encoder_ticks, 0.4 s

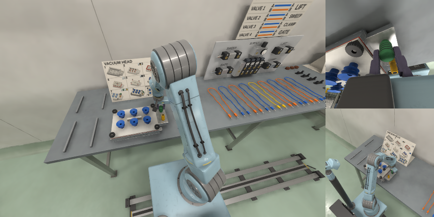R joints -26 29 -19 113 2 46 -3, 507 90 72, 0 0 -100, -19 -98 0, 28. Torso joints 500. Base. Camera 17 168 625, 65 -14 -75, -21 -98 0
1756,2376,1836,3338,2067,2575,2018,28,500,0,0,2048

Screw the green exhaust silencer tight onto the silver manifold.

1650,2416,1669,3322,2187,2618,2450,18,500,0,0,2048
